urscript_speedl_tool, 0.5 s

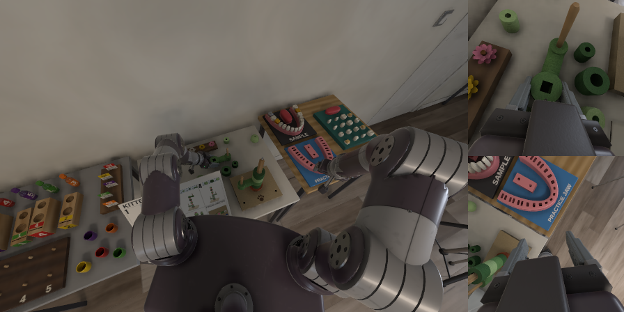R 389 653 345, 22 90 37, 88 -1 -48, 78. L -120 916 562, 58 73 36, 52 1 -86, 56. Base. Head 8 57. Camera 942, 0 84 55, 100 0 0

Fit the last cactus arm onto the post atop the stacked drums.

speedl(in_tool([0.000, 0.000, 0.000, 0.00, 0.00, 0.00]), a=5) # right
rq_move(43) # right
speedl(in_tool([0.098, -0.001, -0.105, 0.08, -0.01, -0.08]), a=5) # left
rq_move(130) # left
set_base([0.000, 0.000, 0.000])
set_head([0.00, 0.00])
